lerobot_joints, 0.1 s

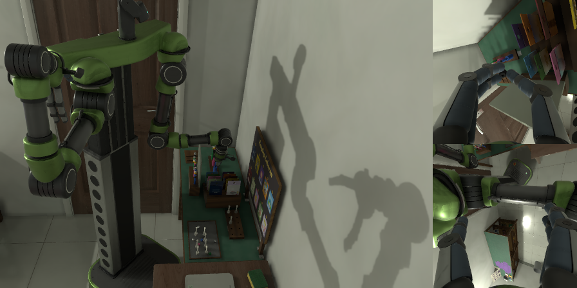R joints 58 78 109 4 108 -3, 188 -405 1668, -23 36 -90, 56 -71 -43, 126, tips 0 -75 146, 12 74 147, -12 74 147. L joints 38 -16 115 -4 -106 61, 248 470 968, -23 61 -76, 5 -77 -63, 5, tips 0 11 146, 12 -9 146, -12 -12 147. Torso joints 797. Base. Camera 1021 -940 2165, -42 71 -56, 83 55 9
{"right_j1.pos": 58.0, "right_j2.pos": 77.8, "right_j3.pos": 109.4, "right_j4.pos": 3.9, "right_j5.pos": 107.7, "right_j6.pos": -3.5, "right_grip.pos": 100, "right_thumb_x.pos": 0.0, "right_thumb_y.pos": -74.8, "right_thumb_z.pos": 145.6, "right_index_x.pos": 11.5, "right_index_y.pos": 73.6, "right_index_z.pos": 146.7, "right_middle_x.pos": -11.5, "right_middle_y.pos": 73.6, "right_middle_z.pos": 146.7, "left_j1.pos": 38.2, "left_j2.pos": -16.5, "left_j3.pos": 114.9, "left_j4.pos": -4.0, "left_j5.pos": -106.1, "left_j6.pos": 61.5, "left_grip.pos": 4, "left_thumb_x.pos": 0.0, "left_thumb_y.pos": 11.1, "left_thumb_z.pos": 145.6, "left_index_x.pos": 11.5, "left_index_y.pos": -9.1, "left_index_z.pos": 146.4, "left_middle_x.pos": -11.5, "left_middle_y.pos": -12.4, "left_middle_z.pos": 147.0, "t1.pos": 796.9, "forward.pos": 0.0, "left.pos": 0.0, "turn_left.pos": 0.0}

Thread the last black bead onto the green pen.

{"right_j1.pos": 57.8, "right_j2.pos": 77.8, "right_j3.pos": 109.4, "right_j4.pos": 3.8, "right_j5.pos": 107.7, "right_j6.pos": -3.4, "right_grip.pos": 100, "right_thumb_x.pos": 0.0, "right_thumb_y.pos": -74.8, "right_thumb_z.pos": 145.6, "right_index_x.pos": 11.5, "right_index_y.pos": 73.6, "right_index_z.pos": 146.8, "right_middle_x.pos": -11.5, "right_middle_y.pos": 73.6, "right_middle_z.pos": 146.8, "left_j1.pos": 54.6, "left_j2.pos": -10.7, "left_j3.pos": 105.7, "left_j4.pos": -11.3, "left_j5.pos": -107.6, "left_j6.pos": 25.0, "left_grip.pos": 0, "left_thumb_x.pos": 0.0, "left_thumb_y.pos": 8.6, "left_thumb_z.pos": 144.8, "left_index_x.pos": 11.5, "left_index_y.pos": -8.2, "left_index_z.pos": 146.0, "left_middle_x.pos": -11.5, "left_middle_y.pos": -9.4, "left_middle_z.pos": 145.9, "t1.pos": 796.9, "forward.pos": 0.0, "left.pos": -0.1, "turn_left.pos": 0.0}
